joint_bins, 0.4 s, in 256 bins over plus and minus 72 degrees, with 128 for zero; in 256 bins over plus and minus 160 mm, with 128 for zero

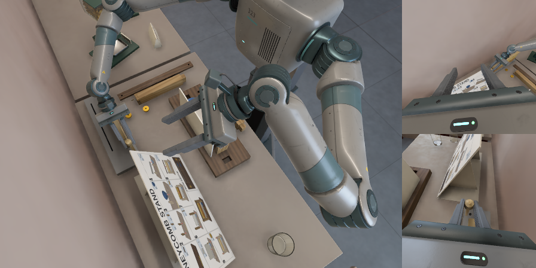R joints 73 43 -99 81 -54 40 -66, 678 -145 180, 11 70 -70, 98 -18 -3, 27. L joints 87 43 -47 122 -103 89 39, 619 136 639, 63 -44 -64, -58 -82 0, 73. Torso joints 924. Base. Camera 728 370 1178, -28 -32 -91, -76 65 1

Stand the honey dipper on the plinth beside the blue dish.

123 148 132 148 136 132 123 44 128 128 128 128 128 128 128 146 128 128 128 128
